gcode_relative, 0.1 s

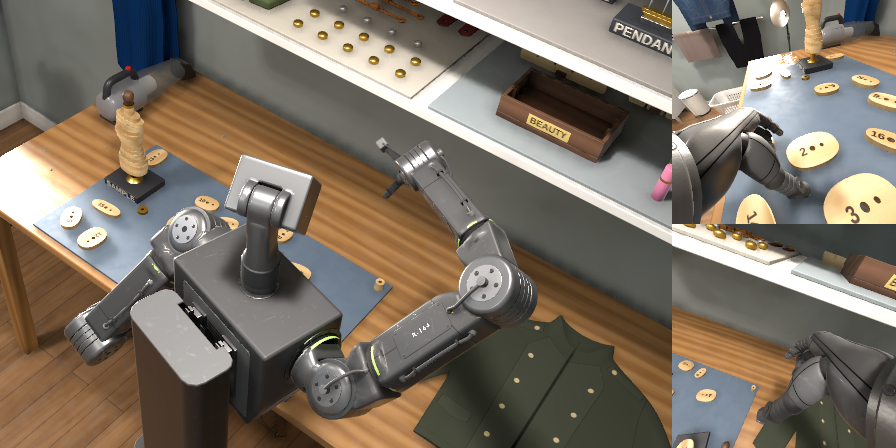R 440 53 552, -6 40 -91, 99 15 0, 51, tips 13 -4 104, 13 83 105, 5 37 62, -9 33 55, -18 32 50. L 201 447 58, 46 18 -87, 39 -92 2, 49, tips 13 3 105, 12 -82 105, 5 -37 62, -9 -34 56, -18 -33 50. Base. Camera -525 -700 1596, 52 49 -70, 76 -64 11

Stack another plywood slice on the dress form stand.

T1 G91 G1 X0.0 Y0.0 Z0.0 A0.0 B0.0 C0.0 S51.8
T2 G91 G1 X3.0 Y3.2 Z-1.9
